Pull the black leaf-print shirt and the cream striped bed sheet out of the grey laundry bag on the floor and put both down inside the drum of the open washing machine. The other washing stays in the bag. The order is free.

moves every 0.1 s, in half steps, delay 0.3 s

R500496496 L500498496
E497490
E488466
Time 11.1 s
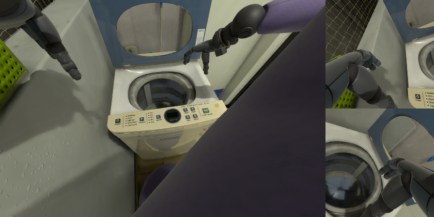C557 R535570352501600500430501572083t517489604i526592607m507592607e614499305 L450530300500600499569499428083t517511604i526408607m507408607e430507219

E479437
E472418
E473421
E481445
hold
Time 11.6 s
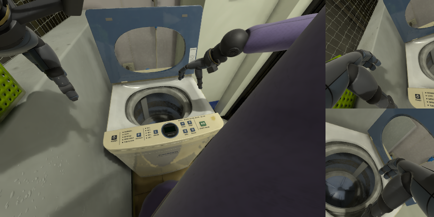C551 R530575352501600499428501569083t517489604i526592607m507592607e611504308 L447535297500600499572499430083t517511604i526408607m507408607e430511215

hold
hold
hold
hold
hold
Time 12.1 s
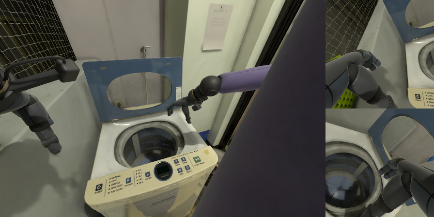C535 R520582350501600500422501562083t517489604i526592607m507592607e604511313 L442541288500600499578499437083t517511604i526408607m507408607e433518205

R506500502500504498500 L520486492502506514500
R512502506500506498500 L542472488506512528500
R518506510498510496500 L558444486508520530500
R524508512498512494500 L560418486508526526500
R526510514498516494500 L552400488508530518500
R530510516496518494500 L540394488506534512500e482452520
R534512518496520492500 L532392492506536510500e470432518
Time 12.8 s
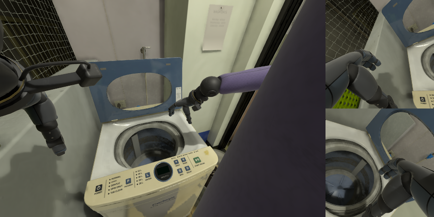C534 R522583352503600499425503566083t517489604i526592607m507592607e604511313 L449535286485599503571513431083t517511604i526408607m507408607e434517206

R538512518496520492500 L528390494506536508500e460406516
R542514518494522492500 L532390494506536508500e458388512
R544514520494524490500 L536392490506536508500e462382504
R548516520496526490500 L542396488506536510500e472374500
R548514518496526490500 L548402488506536508500e482392496
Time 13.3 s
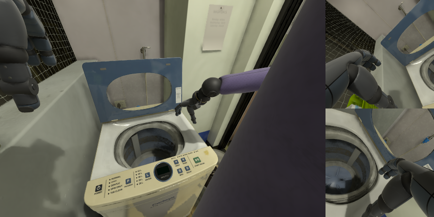C534 R531587357509599494437510577083t517489604i526592607m507592607e605511312 L459508285476596516544526414083t517511604i526408607m507408607e427501211

R552516516494528490500 L548408486506536508500e494426498
R552516516494528490500 L544416484506536508500e504452502
R554516514496528490500 L542426478506536510500e500464496
R556514514496530490500 L540432472506536510500
R558516512496530490500 L536442468506536512500
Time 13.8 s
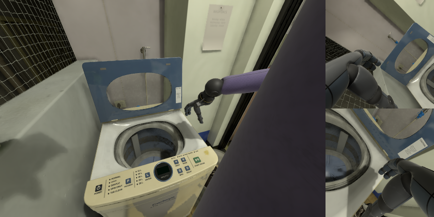C534 R544591363515598486459519589083t517489604i526592607m507592607e605512312 L470481283476592530512533406083t517511604i526408607m507408607e421472212

R558516510496530490500 L534448464506534512500
R558516506494530490500 L534452460504534512500
R556514504494528490500 L532456456504534512500
R556514502496528490500 L530460450504536512500e490464474
R556514500496530492500 L530462446504534514500e482446458
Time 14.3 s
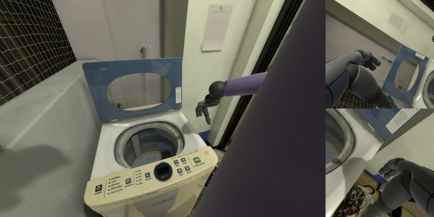C534 R559596366519595477486526596083t517489604i526592607m507592607e605513310 L480464277478588542477537410083t517511604i526408607m507408607e421464210

R558514498496530492500 L528464442504534514500e484436448
R556514496496528490500 L526468440502534514500e486442446
R554514494498528490500 L522470438502534516500e488462456
R552512492498528492500 L520470436502534518500
R480490498502490502500 L500500494500502500500
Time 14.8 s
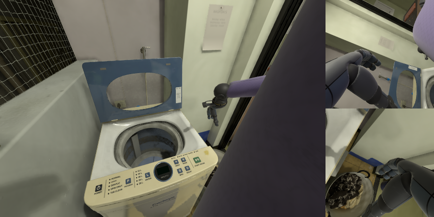C534 R574601367519593467515531594083t517489604i526592607m507592607e606514309 L489453265483584552445535424083t517511604i526408607m507408607e418452202

R458484502502478506500
hold
hold
hold
R504502490502500500500 L510476494498500500500
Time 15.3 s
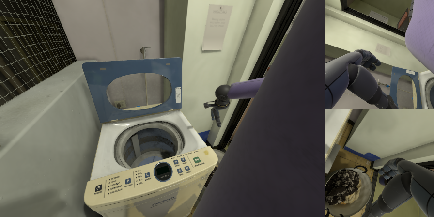C535 R578605365519592465521531593083t517489604i526592607m507592607e606518307 L492454259484583553439534428083t517511604i526408607m507408607e419452196

R510508482504500502500 L522452492496500500500
R516516472504500504500 L528432488496498498500e530428490
R520520466504500504500 L524418484496496496500e530422478
R524522460504500504500 L522406478496494494500
R524522456506500504500 L522402478496494490500
